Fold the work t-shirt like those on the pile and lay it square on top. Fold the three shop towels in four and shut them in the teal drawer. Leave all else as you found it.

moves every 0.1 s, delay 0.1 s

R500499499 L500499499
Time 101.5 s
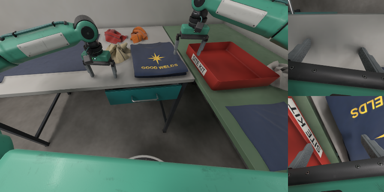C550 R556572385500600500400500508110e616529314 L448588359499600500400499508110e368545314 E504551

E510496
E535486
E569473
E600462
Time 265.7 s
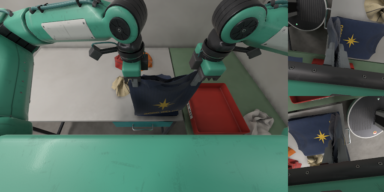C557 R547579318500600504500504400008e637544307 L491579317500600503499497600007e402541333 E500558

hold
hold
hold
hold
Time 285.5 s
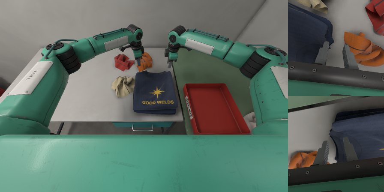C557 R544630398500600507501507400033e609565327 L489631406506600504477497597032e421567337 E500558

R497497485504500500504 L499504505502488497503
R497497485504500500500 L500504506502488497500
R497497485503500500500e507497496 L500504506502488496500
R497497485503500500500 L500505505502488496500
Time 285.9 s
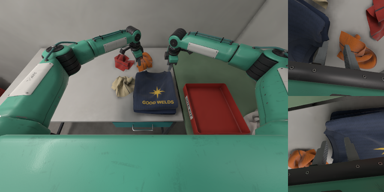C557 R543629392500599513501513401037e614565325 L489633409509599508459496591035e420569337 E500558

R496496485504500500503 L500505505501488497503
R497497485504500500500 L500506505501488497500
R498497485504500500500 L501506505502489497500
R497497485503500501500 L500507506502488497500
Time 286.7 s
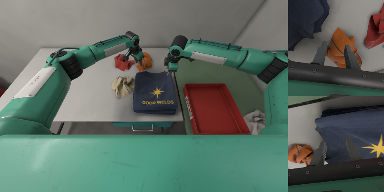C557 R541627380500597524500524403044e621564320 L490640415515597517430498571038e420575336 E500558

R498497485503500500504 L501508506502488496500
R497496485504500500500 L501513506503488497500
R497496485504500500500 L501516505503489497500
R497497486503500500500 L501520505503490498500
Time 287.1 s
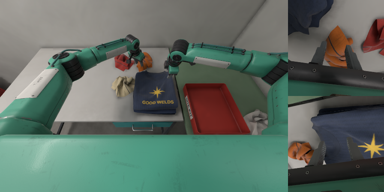C557 R540626374500596529501529404048e623564318 L490644418516596524418499557042e421577336 E500558

R497498488503500500500 L501521505504491498500
R498498491e500498500 L502518503503493498500
R498498492501500500500 L501513501502494499500
L500506500
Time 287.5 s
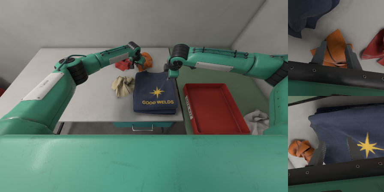C557 R539625369500594533500533406048e625564317 L491653420515594530411500546042e423582335 E500558

R499499498501500500500
hold
hold
L499499499
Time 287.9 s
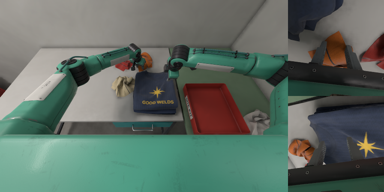C557 R539625369500594534501534406048e625564317 L491655421514594531410499543042e424583334 E500558

L500504500
L501509501
L502512500
L501510500
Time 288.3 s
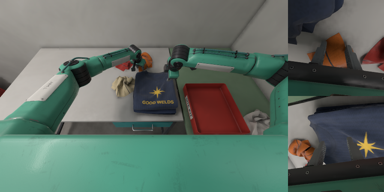C557 R539625369500594534501534406048e625564317 L492658421514594531410499543042e426584334 E500558

L501508499
L500505499
L499504499
L499503499
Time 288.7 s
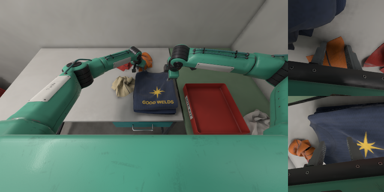C557 R539625369500594534501534406048e625564317 L492661422514594532410499543042e428586334 E500558

hold
hold
L499502499500500499500
hold
hold
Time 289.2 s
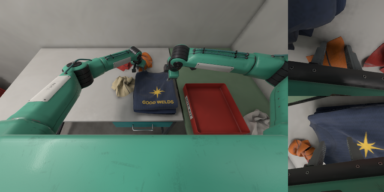C557 R539625369500594534500534406048e625564317 L492660422514594531410499543042e428586334 E500558

L499502499500500500493
hold
L501502498
R500499499
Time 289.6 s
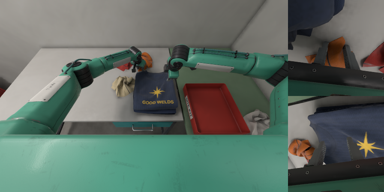C557 R539625369500594534501534406048e625564317 L492660422514594532410499543035e428586334 E500558

L501501498500500499494
hold
hold
L501502498
L501502498499500499494
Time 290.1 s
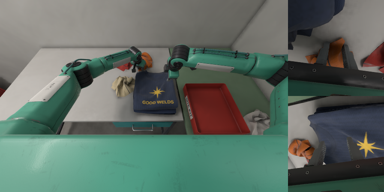C557 R539625369500594534501534406048e625564317 L492660422514594532410499543029e427586334 E500558

hold
hold
L501501498500501500500
L501501498500501500494
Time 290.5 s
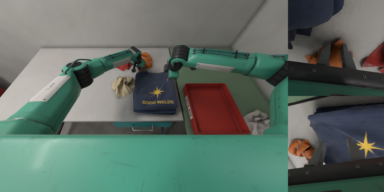C557 R539625369500594534501534406048e625564317 L492660422514594531409499543024e428586334 E500558

hold
hold
hold
L501501498500500499494
hold
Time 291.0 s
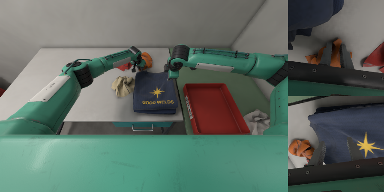C557 R539625369500594534501534406048e625564317 L492660422514594532410499543013e428586334 E500558

L501502498
hold
L501502498500500500494
L501501498499500500494
hold
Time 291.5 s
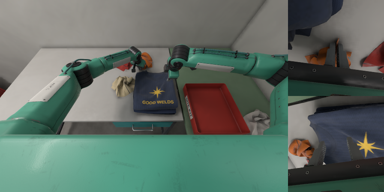C557 R539625369500594534501534406048e625564317 L492660422514594532410499543004e427586334 E500558

L501502498500500499500
L501501498
hold
hold
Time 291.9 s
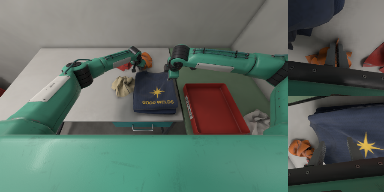C557 R539625369500594534501534406048e625564317 L492660422514594532410499543004e427586334 E500558

hold
hold
hold
L501502498
hold
hold
L501501498
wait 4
L500502498
hold
hold
L500501498
hold
hold
L501502498
hold
hold
L500501498
hold
hold
L500502498
hold
hold
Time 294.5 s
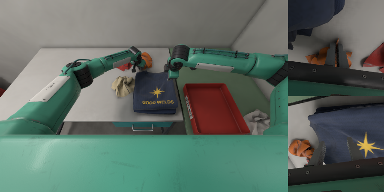C557 R539625369500594534501534406048e625564317 L492660422514594532410499543004e427586334 E500558

L500501498
hold
hold
L500502498
hold
hold
L500501498
hold
L500502498
hold
L500501498
hold
hold
L500502498
hold
hold
L500501498
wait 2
L500502498
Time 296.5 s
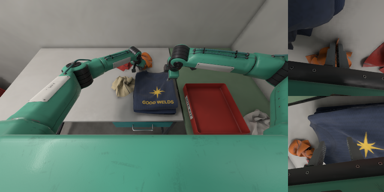C557 R539625369500594534501534406048e625564317 L492660422514594532410499543004e427586334 E500558

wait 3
L501495499
L501487500
L500478502499500500495
L499471502
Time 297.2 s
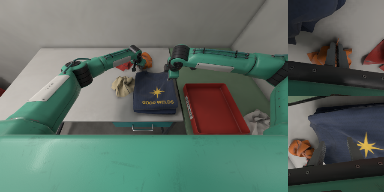C557 R539625369500594534501534406048e625564317 L492657422514594531410500543004e427585334 E500558

L500465502
L500461503
L500460503500501500500e499479505
L500459503
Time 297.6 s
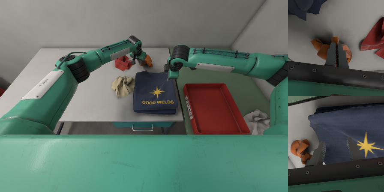C557 R539625369500594534501534406048e625564317 L493643424514594531410500543003e425579336 E500558

L499459502
L500460502500500499500
L499460502501500499500
L499460501
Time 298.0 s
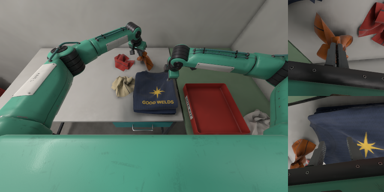C557 R539625369500594534501534406048e625564317 L493625425515594531410500543003e424570337 E500558

L499459501e502480503
L499459501501500500500e503480503
L498460501e501480501
L498460501501500499500e501480501
